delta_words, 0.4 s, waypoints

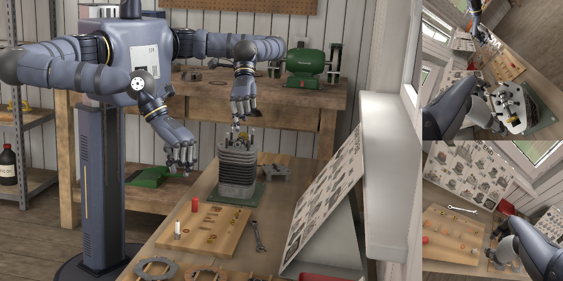R -58 437 1182, 0 100 0, 88 0 -48, 10, tips 15 29 124, 15 64 125, 7 44 74, -10 40 66, -21 39 60. L 104 400 1509, 17 99 -2, 24 -2 97, 68, tips 15 10 124, 15 -103 125, 6 -43 74, -10 -40 66, -21 -39 59. Base. Camera 608, 1 29 96, 100 -4 0

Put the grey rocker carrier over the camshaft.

R right 0t500499500i500500500m499500499r500500500l499501499 L up 2 tipaway 0 open 3t500502500i505498500m499493525r500499500l500500500 B500500500
